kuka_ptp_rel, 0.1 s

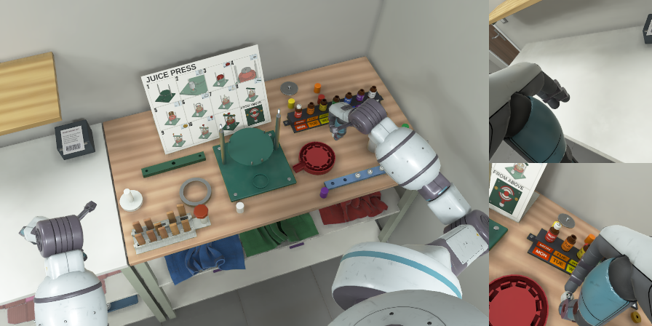R joints -33 40 59 113 40 -76 29, 268 -807 139, 0 1 -100, 62 -78 0, 3, tips 21 42 153, 24 74 155, 9 55 79. L joints 69 13 -48 86 27 -94 45, 808 -34 295, 0 0 -100, -100 0 0, 119, tips 21 14 152, 30 -130 154, 6 -130 154. Torso joints 569. Base. Camera 157 163 1406, 23 -48 -84, -91 -41 -1

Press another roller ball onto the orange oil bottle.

R: PTP_REL {A1 1.62, A2 2.40, A3 -0.92, A4 -3.03, A5 0.37, A6 0.21, A7 0.01}
R: GRIP(0.0)
L: PTP_REL {A1 0.01, A2 0.01, A3 0.01, A4 0.05, A5 0.00, A6 -0.03, A7 0.01}
